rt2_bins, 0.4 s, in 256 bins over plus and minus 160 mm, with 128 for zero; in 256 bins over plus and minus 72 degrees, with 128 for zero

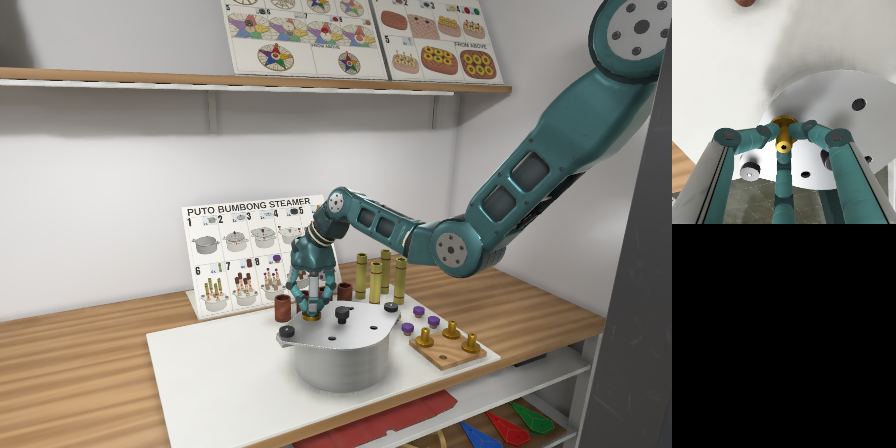R 450 360 131, -2 2 -100, -44 -90 -1, 12, tips 0 -14 151, 12 7 150, -13 7 150. Base. Camera -419 351 573, 96 -4 -28, -4 -100 2

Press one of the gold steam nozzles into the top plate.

0 128 128 126 128 128 128 236 128 128 128 128 127 128 128 129 129 128 128 128
